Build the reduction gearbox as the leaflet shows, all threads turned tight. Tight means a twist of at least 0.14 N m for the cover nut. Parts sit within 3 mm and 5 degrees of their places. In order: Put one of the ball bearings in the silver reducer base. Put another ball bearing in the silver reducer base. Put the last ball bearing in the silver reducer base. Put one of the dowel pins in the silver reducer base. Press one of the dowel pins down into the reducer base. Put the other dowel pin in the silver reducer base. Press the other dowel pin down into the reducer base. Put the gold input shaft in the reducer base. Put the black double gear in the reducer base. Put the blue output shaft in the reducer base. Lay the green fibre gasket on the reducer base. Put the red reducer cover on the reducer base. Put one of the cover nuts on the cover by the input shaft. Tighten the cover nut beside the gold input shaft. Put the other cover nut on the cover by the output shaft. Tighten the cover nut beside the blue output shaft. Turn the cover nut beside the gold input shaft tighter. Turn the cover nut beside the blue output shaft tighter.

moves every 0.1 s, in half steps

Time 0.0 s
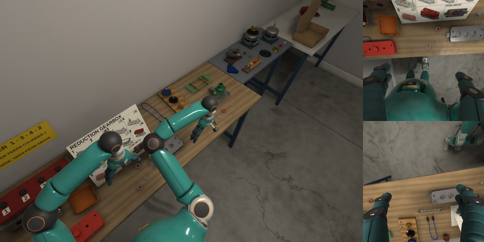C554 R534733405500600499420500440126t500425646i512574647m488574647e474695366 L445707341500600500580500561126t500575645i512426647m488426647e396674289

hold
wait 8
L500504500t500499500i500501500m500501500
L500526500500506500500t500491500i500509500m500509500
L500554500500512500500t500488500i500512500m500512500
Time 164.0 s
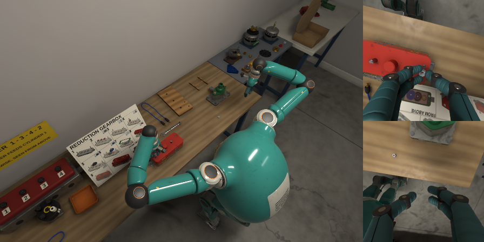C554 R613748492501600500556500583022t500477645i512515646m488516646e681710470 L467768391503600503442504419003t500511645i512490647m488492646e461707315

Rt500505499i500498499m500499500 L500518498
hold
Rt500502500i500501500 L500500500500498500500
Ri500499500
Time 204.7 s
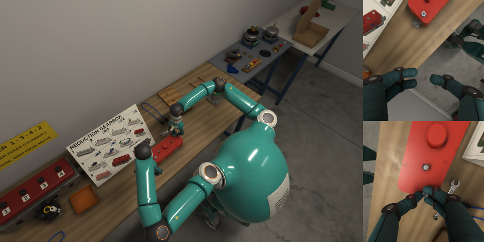C554 R497778431500600500414500551000t500490645i512507647m488508647e558714474 L465748354500600501599500489022t500520630i512481631m488481631e482711284

R500502500500618500500
R500500500500618498500
R500500500500616498500
R498502500498618498500e500482494
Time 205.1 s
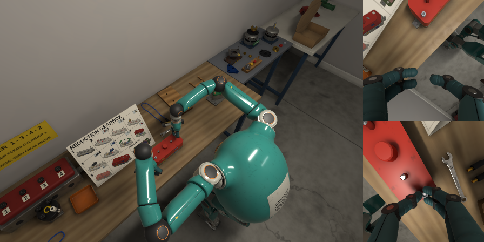C554 R497778431500600501483499599000t500490645i512507647m488508647e558711473 L465748354500600501599500489022t500520630i512481631m488481631e482711284

R500502502498618498500
R500500502500618498500
R500502502500618498500
R500502502500620498500e502476490
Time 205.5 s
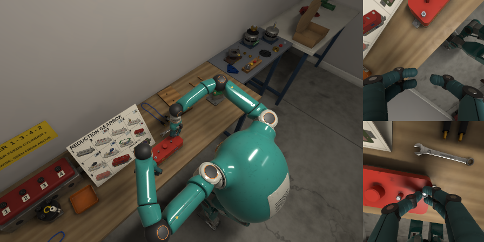C554 R496778431500600500565500576000t500489646i512506647m488508647e558707472 L465748354500600501599500489022t500520630i512481631m488481631e482710284

R500500502498618498500
R502500502498618498500
R502502502500618498500
R502502502500618498500e502474486
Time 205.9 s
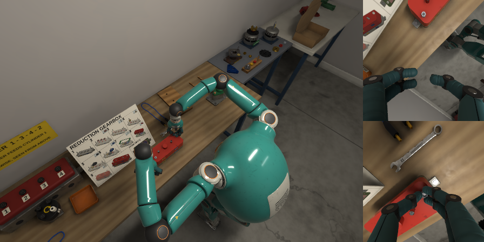C554 R496778431500600501600500500000t500489646i512506646m488508647e558702470 L465748354500600501599500489022t500520630i512481631m488481631e482710284

R502502502500618498500
R502500502498618498500
R502502500498618498500i500494498
R504502500500618498500
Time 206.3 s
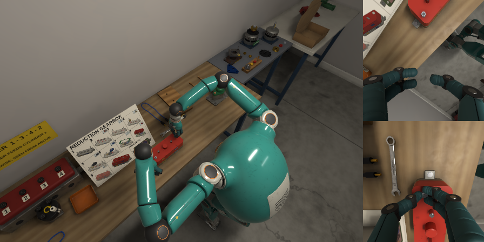C554 R496778432500600500565500424001t500489646i512506647m488508647e559697467 L465748354500600501599500489022t500520630i512481631m488481631e482711284

R504500500500618498500e502466476
R504502498498618498500
R504502498498618498500
R504502498498618498500
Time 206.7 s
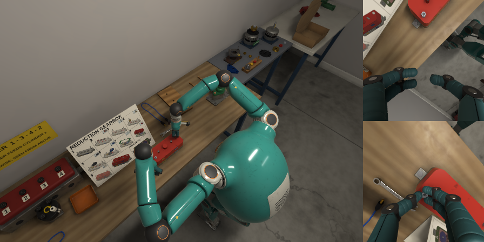C554 R497778432500600500483500401000t500489646i512506647m488508647e559690462 L465748354500600501599500489022t500520630i512481631m488481631e482710284

R502502498500610498500
R502502498500570498500
R502502498500526500500
hold
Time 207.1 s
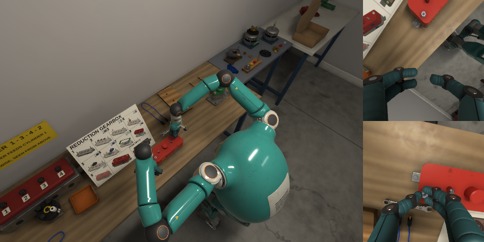C554 R497778432500600500444500417000t500489646i512506647m488508647e559687458 L465748354500600501599500489022t500520630i512481631m488481631e482710284

R500502498500500500500
hold
Rt500508496i500495498m500495498
Rt500503499i500498499m500498499
Rt500499500i500501500m500501500
Rt500498500i500502500m500502500
Rt500497500i500503500m500503500
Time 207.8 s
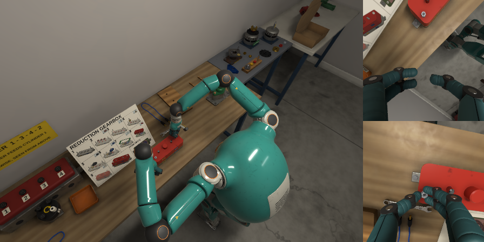C554 R497778432500600500444501417004t500487646i512508647m488509647e559687458 L465748354500600501599500489022t500520630i512481631m488481631e482710284

Rt500496500i500505500m500505500
Rt500493500i500510500m500508500
Rt500496500i500507500m500508500
Rt500499500m500504500
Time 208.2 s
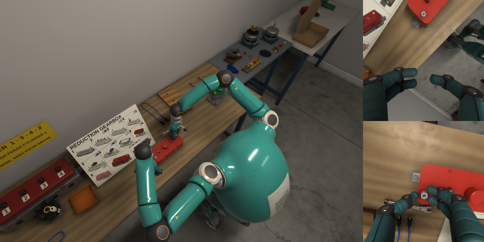C554 R497778432500600500444501417017t500482646i512515647m488516647e559687458 L465748354500600501599500489022t500520630i512481631m488481631e482710284

Ri500501500m500500499
R500498502500492500500m500499500
R500496502500452500500m500499500
R498494502500410502500
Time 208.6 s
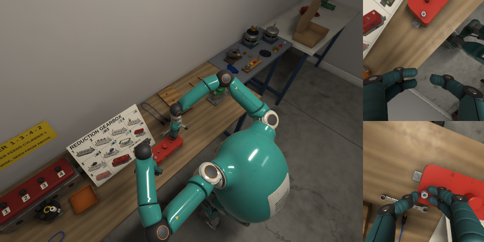C554 R497777432500600500465500406017t500483646i512516647m488517647e559688459 L465748354500600501599500489022t500520630i512481631m488481631e482710284

R498496502500388502500
R498498502502384502500
R498500500502384502500
R498500498502384502500e496526516
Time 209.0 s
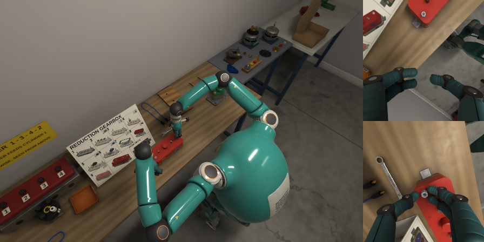C554 R497777432500600501538500407017t500483646i512516647m488516647e559694465 L465748354500600501599500489022t500520630i512481631m488481631e482710284

R498500498500384500500
R498500498500382500500
R500500500500384502500e498522514
R500500498502384502500
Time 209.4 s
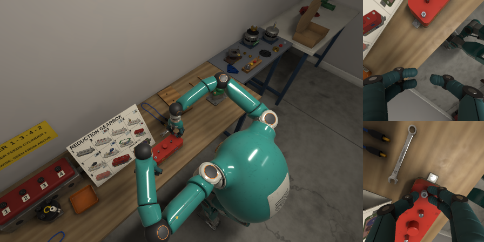C554 R496777432500600500598500478017t500483646i512516647m488516647e558700469 L465748354500600501599500489022t500520630i512481631m488481631e482711284

R500500498502384502500
R500502498500384502500
R500500498500384502500
R502500498500384502500e498514506
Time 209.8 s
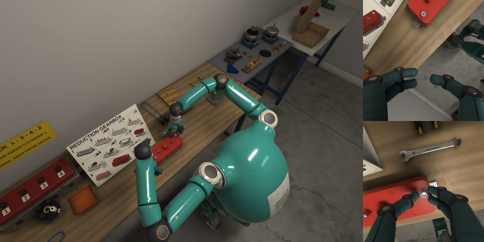C554 R496777431500600500586500551017t500483646i512516647m488516647e558705471 L465748354500600501599500489022t500520630i512481631m488481631e482711284

R502500498502384502500
R502500500502384502500
R502500500500384500500
R502500500500384500500
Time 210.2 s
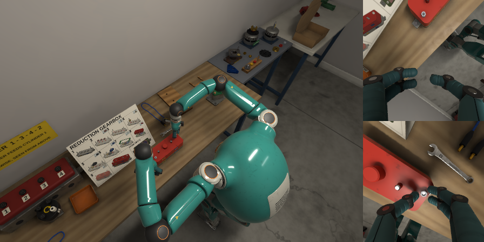C554 R497777431501600500508500600017t500483646i512516647m488516647e558708473 L465748354500600501599500489022t500520630i512481631m488481631e482710284

R502500500500382502500
R502500500500384502500e500514506
R502500502502384502500
R502500502502384502500
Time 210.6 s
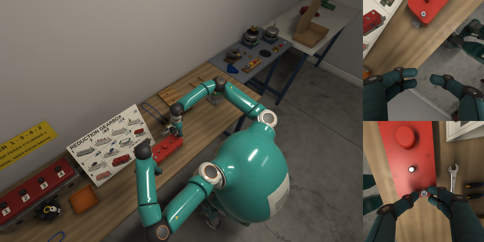C554 R497777431500600501430500571017t500483646i512516647m488516647e558712474 L465748354500600501599500489022t500520630i512481631m488481631e482711284

R502500502500384502500
R502500502500384502500t500505500i500495500m500495500e500510504
R500504502500384500500t500506500i500494500
R500504502502390502500t500506500i500494500m500494500
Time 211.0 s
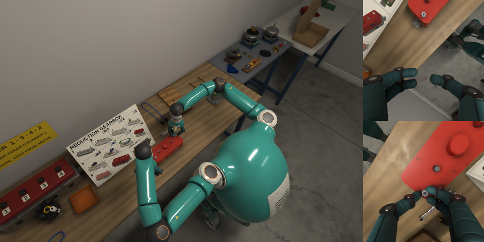C554 R497777432500600500400500505010t500486646i512513647m488513647e558715475 L465748354500600501599500489022t500520630i512481631m488481631e482711284

R500506500500430500500t500506500i500499500m500494500
R500502502500474500500t500506500m500494500
Rt500501499m500494499
Rt500504498i500495498m500498499
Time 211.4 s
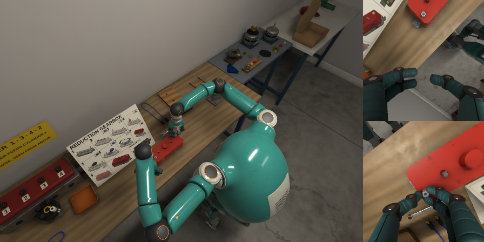C554 R498778432500600500403500474004t500489646i512513647m488508647e558717476 L465748354500600501599500489022t500520630i512481631m488481631e482711284

R500500500500508500500t500507496i500492497m500497498 L500500500
R500500498500548500500t500510495i500490496m500496497
R500500498500592498500t500510496i500491497m500495498
R498500498500612498500t500507498i500494499m500497499e500482494
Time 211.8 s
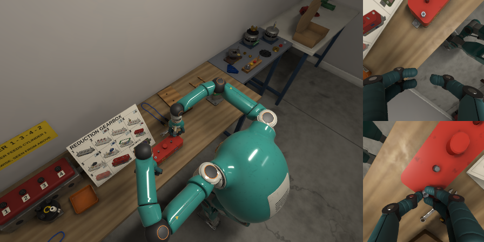C554 R498778431500600500400500508001t500491645i512510646m488507646e558716475 L465748354500600501599500489022t500520630i512481631m488481631e482711284

R498500498500616498500t500506498
R498500500500618500500t500507497i500495498
R498502500498618500500t500509496i500494497m500496498
R498500500498618498500
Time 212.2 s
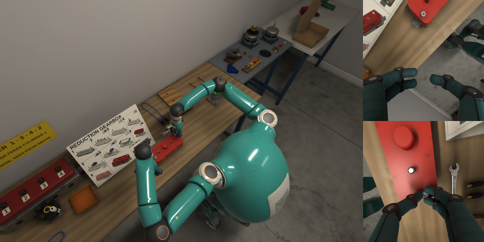C554 R497778431500600500441500580001t500490646i512510647m488507646e558713474 L465748354500600501599500489022t500520630i512481631m488481631e482710284

R498500502500616498500t500510495m500496498e498482492
R498500502500618498500
R498500504500618498500
R498500504500618498500t500509496e502478492
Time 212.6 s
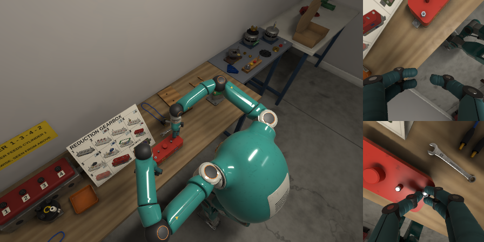C554 R497778430500600500532500595001t500490646i512510646m488507646e558709473 L465748354500600501599500489022t500520630i512481631m488481631e482711284

R498500504500618498500
R500500506500618498500
R500502506500618498500
R502500506500616498500e504476492
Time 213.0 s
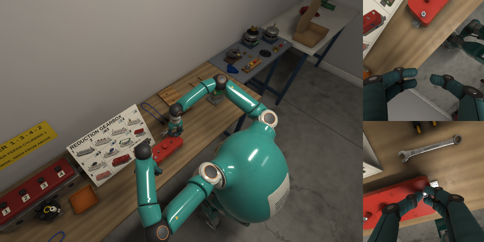C554 R496778431500600500593500537001t500490646i512509646m488507646e558705471 L465748354500600501599500489022t500520630i512481631m488481631e482710284

R502500506500618498500
R504500506500616498500
R504500504498618498500
R504500504498618498500e504472486
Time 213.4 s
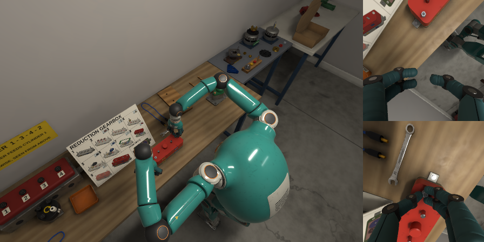C554 R496778431500600500593500464001t500490646i512509646m488507646e558700469 L465748354500600501599500489022t500520630i512481631m488481631e482710284

R506500502500616498500
R506500502500616496500
R506500500498618496500
R506502500498618498500
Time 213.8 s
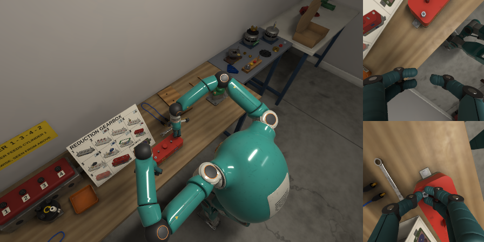C554 R496778432500600500523500403001t500490645i512510646m488507646e559695465 L465748354500600501599500489022t500520630i512481631m488481631e482711284

R506502498500616498500
R506500498500616498500
R504502496498610498500
R504502496498568498500
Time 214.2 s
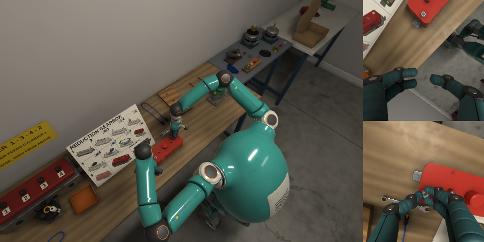C554 R497778432500600501452501412001t500491645i512510646m488507646e559689461 L465748354500600501599500489022t500520630i512481631m488481631e482711284

R502500496500526500500
R502500496500504500500
hold
Rt500507497i500496498m500497499
Rt500502499i500498500m500499500
Rt500499500i500501500m500501500
Rt500498500i500502500m500502500
R500502498t500497500i500504500m500504500
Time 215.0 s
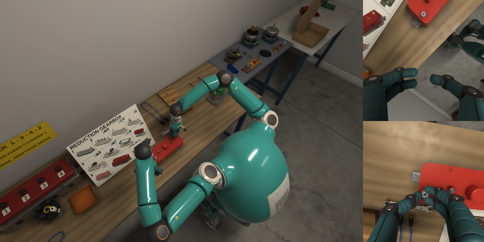C554 R497778432500600501442500419004t500489646i512511647m488508646e559688460 L465748354500600501599500489022t500520630i512481631m488481631e482711284

Rt500496500i500505500m500505500
Rt500494500i500505500m500507500
Rt500496500i500502500m500507500
Ri500501500m500504501
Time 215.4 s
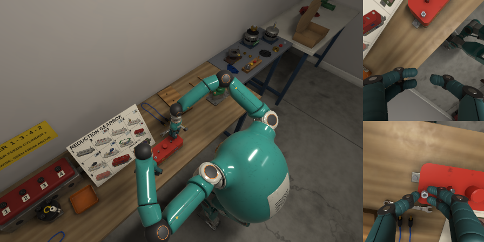C554 R497778432500600500442500418015t500483646i512516647m488515646e559688460 L465748354500600501599500489022t500520630i512481631m488481631e482711284

hold
R500500500500492500500
R500496502500452500500m500499500e500506508
R498494502500410502500
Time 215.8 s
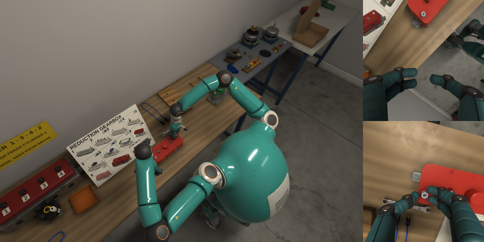C554 R497778432500600501448501415017t500483646i512516647m488517647e559689460 L465748354500600501599500489022t500520630i512481631m488481631e482711284

R498496502500388502500
R498500502502384502500
R498500500502382502500
R498498498500382500500
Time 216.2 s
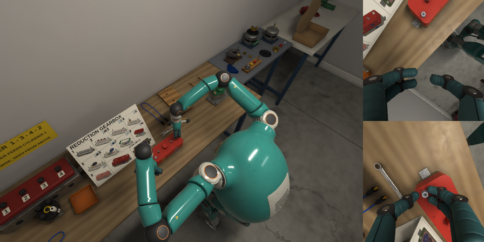C554 R497778432500600501536501407016t500483646i512516647m488516647e559695466 L465748354500600501599500489022t500520630i512481631m488481631e482711284

R498498500500382500500
R498500500502382502500e498520512
R500502498502384502500
R500500496500384502500
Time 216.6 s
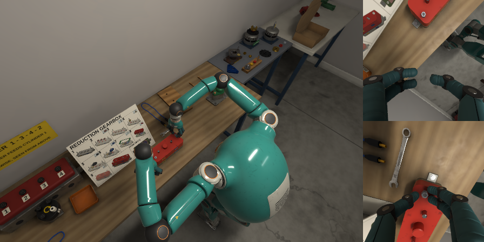C554 R496777432500600501590500457016t500483646i512516647m488516647e558700469 L465748354500600501599500489022t500520630i512481631m488481631e482710284

R500500498500382502500
R500500500500382502500
R502500498502382502500e496518506
R502500498502382502500
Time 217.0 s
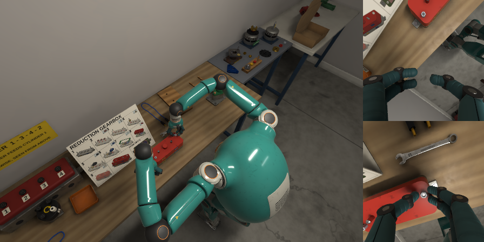C554 R496777432500600500586500550016t500483646i512516647m488516647e558705471 L465748354500600501599500489022t500520630i512481631m488481631e482710284

R502500498500384502500
R502502498500384500500
R502500500502382502500e498514504
R502500500500382502500
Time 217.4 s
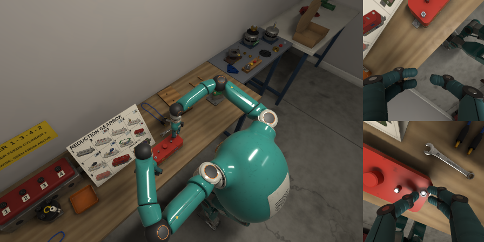C554 R497778431500600501518499598016t500483646i512516647m488516647e558709473 L465748354500600501599500489022t500520630i512481631m488481631e482710284

R502498500500384502500
R502500502500384502500
R502502502502382502500e500510504
R502500502502382502500
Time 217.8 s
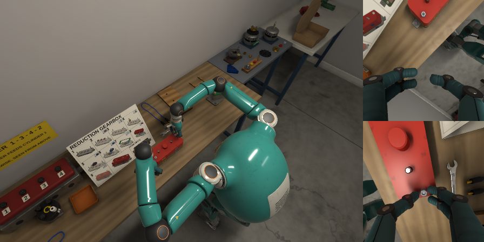C554 R497778431500600500437500578016t500483646i512516647m488516647e558713475 L465748354500600501599500489022t500520630i512481631m488481631e482710284

R500498500502382502500
R500500502500382500500t500505500i500496500m500495500
R500506502500382500500t500506500i500495500m500494500
R500506502500392502500i500495500m500494500
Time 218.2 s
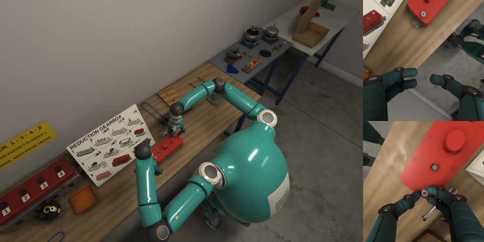C554 R497778432500600500400500502010t500486646i512513647m488513647e558716475 L465748354500600501599500489022t500520630i512481631m488481631e482711284

R500504502500432502500t500506500i500499500m500494500
R500500500500474500500t500503500m500494500
Rt500501499i500498499m500497499
Rt500504498i500494498
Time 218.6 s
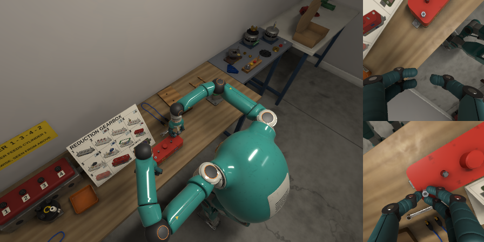C554 R497778432500600500404500472005t500489646i512514647m488507647e558718476 L465748354500600501599500489022t500520630i512481631m488481631e482711284

R500502500500508500500t500507497i500492497m500498498e498490496
R500500500500548500500t500507497
R500500498500592500500m500498499
R500500498500614498500i500494498
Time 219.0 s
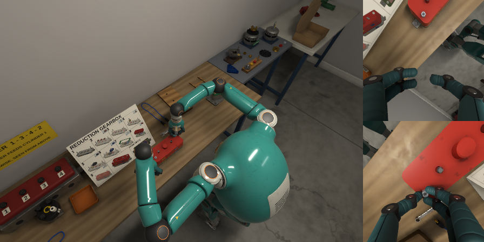C554 R497778432500600500400500506002t500490645i512511646m488506646e558716475 L465748354500600501599500489022t500520630i512481631m488481631e482711284

R498500500500616498500t500507497m500498499
R498500500500618498500t500508497i500494498m500497499
R498500500500618498500t500509496i500494498
R496500502500618498500e502478494
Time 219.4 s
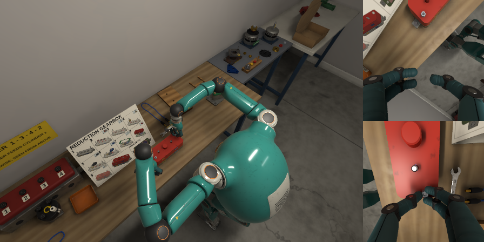C554 R497778431501600500431500572002t500490645i512511646m488506646e558714474 L465748354500600501599500489022t500520630i512481631m488481631e482711284

R496500502500618500500
R496500504500618500500
R496500506500618498500
R498500506500618498500
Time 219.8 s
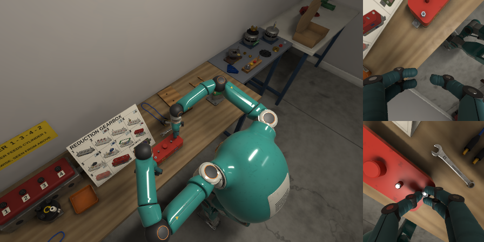C554 R497778431501600500520500598001t500489645i512510646m488506646e557710473 L465748354500600501599500489022t500520630i512481631m488481631e482710284

R498500506500618498500
R498500506500618500500e506478496
R500500508500618498500
R500500508500618498500
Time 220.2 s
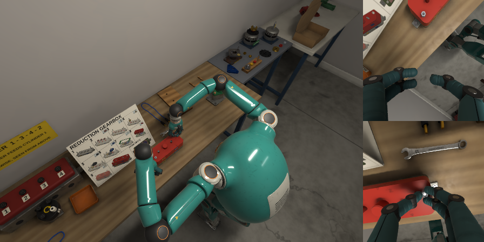C554 R496778431500600500587500549001t500489645i512509646m488506646e558706471 L465748354500600501599500489022t500520630i512481631m488481631e482711284

R500500508500620498500
R502500506500618498500e504474490
R504500506500618498500
R504500506500618498500
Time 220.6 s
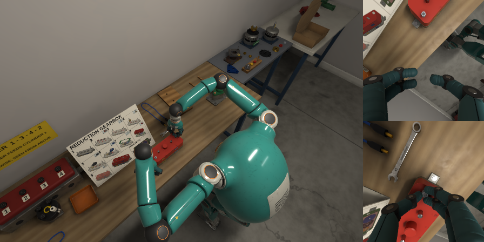C554 R496778431500600500593500464001t500490645i512509646m488506646e558701469 L465748354500600501599500489022t500520630i512481631m488481631e482711284

R504500506498618498500
R506500504498618498500e504470484
R506500502500616496500
R506500502500616496500
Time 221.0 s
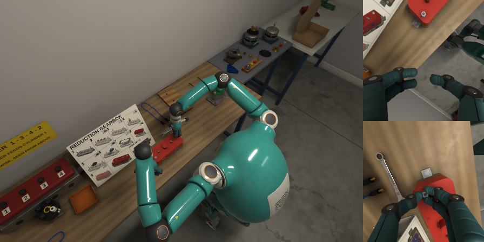C554 R496778432500600500543501410001t500490645i512510646m488507646e559695466 L465748354500600501599500489022t500520630i512481631m488481631e482711284

R506500500498618498500
R506502498498618498500
R504502498498610498500
R502500498500570498500
